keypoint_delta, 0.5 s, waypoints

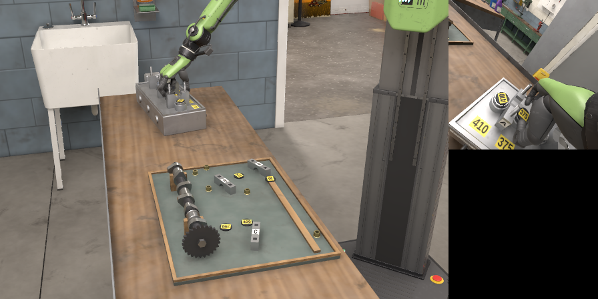R -176 607 1698, 1 100 0, -88 0 -47, 20, tips 17 22 106, 17 72 107, 7 44 71, -10 41 64. Base. Camera 1562, -1 43 90, 100 1 0

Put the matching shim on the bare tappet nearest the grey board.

R500488500496500498504500502t500500500i500500501m500500504r500500502 B500500500
